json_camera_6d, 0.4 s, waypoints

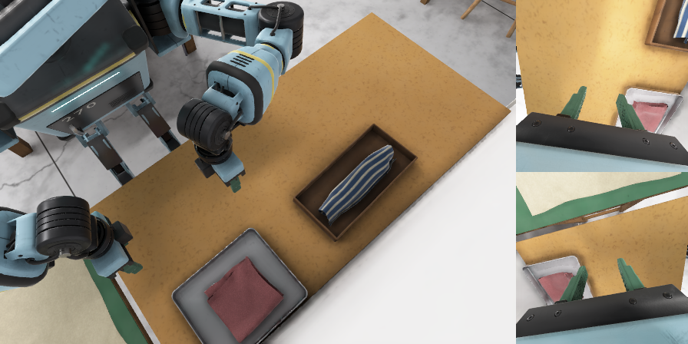R -269 174 651, 9 45 89, -62 -67 40, 55. L -69 11 711, 9 44 89, 61 68 -40, 55. Base. Camera 796, -4 -39 -92
{"right": {"position": [-0.269, 0.174, 0.651], "rotation": [-0.780, 0.587, -0.217, -0.619, -0.674, 0.403], "gripper": 0.055}, "left": {"position": [-0.069, 0.011, 0.711], "rotation": [0.785, -0.585, 0.205, 0.613, 0.683, -0.397], "gripper": 0.055}, "base": [0.000, 0.000, 0.000]}

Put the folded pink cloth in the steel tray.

{"right": {"position": [-0.352, 0.141, 0.643], "rotation": [-0.780, 0.587, -0.218, -0.623, -0.699, 0.351], "gripper": 0.070}, "left": {"position": [-0.072, -0.082, 0.726], "rotation": [0.785, -0.585, 0.203, 0.617, 0.708, -0.345], "gripper": 0.070}, "base": [0.000, 0.000, 0.000]}
